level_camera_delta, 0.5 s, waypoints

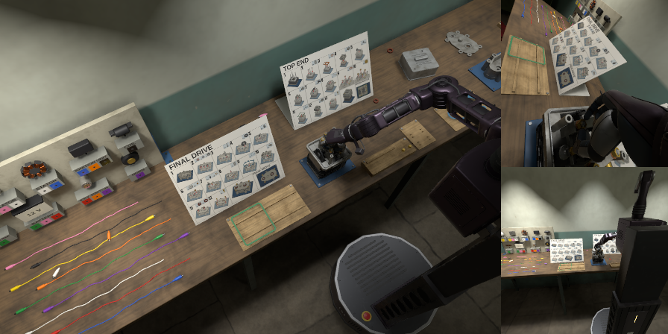R 245 1229 730, 0 100 -1, -96 0 29, 10, tips 13 24 90, 14 55 92, 5 38 54, -8 35 49, -18 34 44. Base. Camera 1407, -5 88 48, 100 5 0

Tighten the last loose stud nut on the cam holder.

R500491500500486500499t501500500i500500499m500499508r500499505l501499505 B500500500
